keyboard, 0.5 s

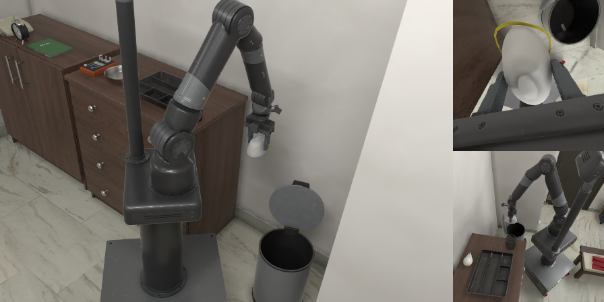R 186 981 1421, 2 100 2, 79 0 -62, 66. Camera 1780, 3 58 81, 100 -6 0

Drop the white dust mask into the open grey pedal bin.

> d49 f97 s55 e3 x2
